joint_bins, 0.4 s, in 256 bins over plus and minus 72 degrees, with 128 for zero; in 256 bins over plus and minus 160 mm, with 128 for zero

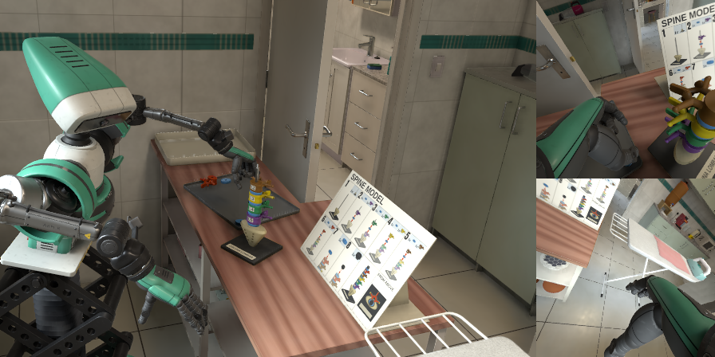R joints 54 133 -50 126 115 -39 2, 370 -456 228, 0 0 -100, 100 0 0, 96, tips 15 -12 123, 21 106 124, 4 106 125, -13 107 122, -28 104 102. L joints 86 88 -76 124 61 -60 81, 510 318 175, 18 -33 -93, -87 -49 1, 26, tips 15 -19 124, 15 -76 125, 6 -44 74, -10 -40 66, -21 -39 60. Torso joints 211. Base. Camera 495 -1347 958, 5 91 -41, 100 -2 7

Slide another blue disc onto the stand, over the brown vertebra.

128 128 128 128 128 128 128 255 128 128 128 128 128 128 128 128 128 128 128 128 128 128 128 117 117 122 133 95 98 187 70 128 128 128 128 128 128 128 128 128 128 128 128 128 128 128 128 128 128 128
